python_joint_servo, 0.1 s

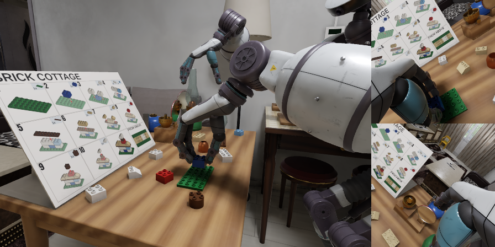R joints 124 47 -67 124 64 -98 70, 684 -116 998, 0 0 -100, 100 0 0, 119, tips 21 -14 152, 30 130 154, 6 130 155. L joints 79 65 -39 126 57 -74 36, 676 270 819, 1 -2 -100, -97 26 -1, 25, tips 22 -36 153, 34 -81 154, 9 -81 154. Torso joints 270. Camera 673 792 1024, 8 -97 -23, -100 -8 1
right.servo_j([2.157, 0.819, -1.162, 2.170, 1.118, -1.715, 1.221])
right.gripper.move(0.119)
right.move_thumb(0.021, -0.014, 0.152)
right.move_index(0.030, 0.130, 0.154)
right.move_middle(0.006, 0.130, 0.155)
left.servo_j([1.372, 1.134, -0.683, 2.203, 0.990, -1.289, 0.635])
left.gripper.move(0.025)
left.move_thumb(0.022, -0.036, 0.153)
left.move_index(0.034, -0.081, 0.154)
left.move_middle(0.009, -0.081, 0.154)
torso.move(0.270)

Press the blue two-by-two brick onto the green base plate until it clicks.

left.servo_j([1.374, 1.133, -0.683, 2.200, 0.993, -1.289, 0.632])
left.gripper.move(0.010)
left.move_thumb(0.025, -0.068, 0.140)
left.move_index(0.032, -0.065, 0.149)
left.move_middle(0.008, -0.065, 0.148)
